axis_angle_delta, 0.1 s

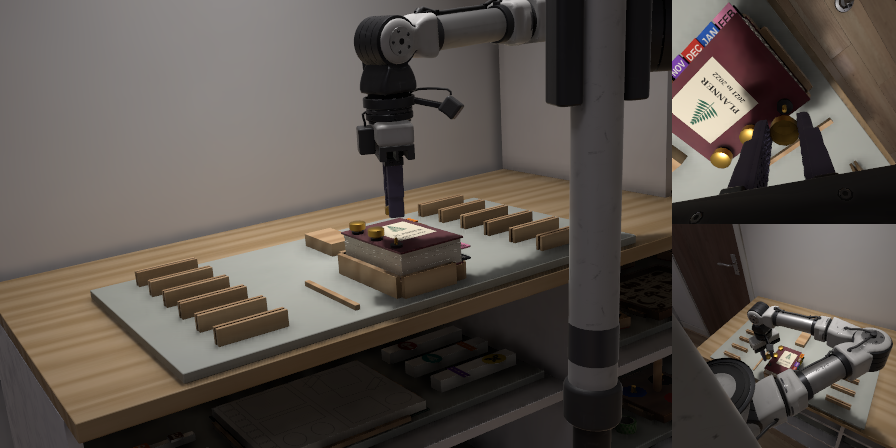R 484 264 139, 1 1 -100, -99 11 0, 24. Base. Camera -612 524 418, 95 -15 -26, -18 -98 -8

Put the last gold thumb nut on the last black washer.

position: 0.0 0.0 -0.8; rotation: 0.44 -0.90 0.00 0.5; gripper: 0.0
base: 0.0 0.0 0.0
